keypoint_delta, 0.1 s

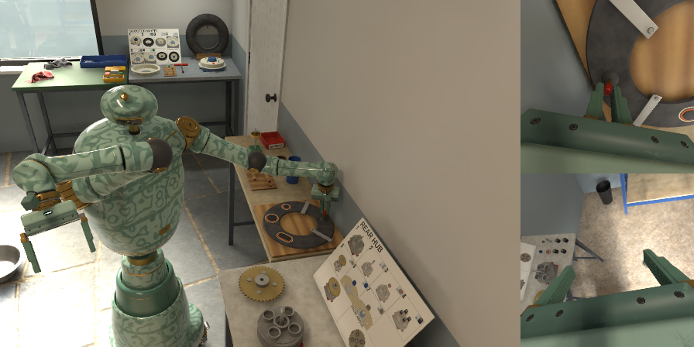R -416 687 666, 40 73 -56, -87 11 -48, 110. L 337 1061 1360, 12 99 3, -95 11 28, 13. Base. Camera 1131, 3 54 84, 100 -5 0

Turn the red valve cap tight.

R500500500 L501501500510497511487501489 B500500500
